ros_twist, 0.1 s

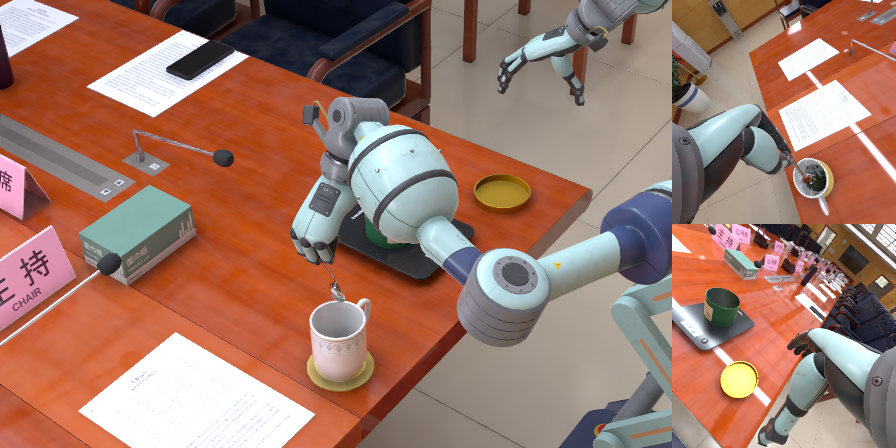R 464 -73 966, -1 0 -100, 97 26 -1, 96, tips 15 -21 117, 21 115 119, 4 116 120, -13 115 117. L 472 523 1012, 11 -22 -97, 5 -97 22, 0, tips 16 -41 123, 17 -53 125, 7 -45 63, -10 -44 56. Camera -331 1417 2041, 51 -59 -63, -78 -62 -5

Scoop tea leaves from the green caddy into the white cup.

right_twist: {linear: {x: 0.000, y: 0.000, z: 0.000}, angular: {x: 0.00, y: 0.00, z: 0.00}}
right_gripper: {position: 0.096}
right_thumb: {thumb_x: 0.000, thumb_y: 0.000, thumb_z: 0.000}
right_index: {index_x: 0.000, index_y: 0.000, index_z: 0.000}
right_middle: {middle_x: 0.000, middle_y: 0.000, middle_z: 0.000}
right_ring: {ring_x: 0.000, ring_y: 0.000, ring_z: 0.000}
left_twist: {linear: {x: 0.088, y: -0.149, z: -0.023}, angular: {x: -0.51, y: 0.11, z: 0.07}}
left_gripper: {position: 0.000}
left_thumb: {thumb_x: 0.000, thumb_y: 0.000, thumb_z: 0.000}
left_index: {index_x: 0.000, index_y: 0.000, index_z: 0.000}
left_middle: {middle_x: 0.000, middle_y: 0.000, middle_z: 0.000}
left_ring: {ring_x: 0.000, ring_y: 0.000, ring_z: 0.000}
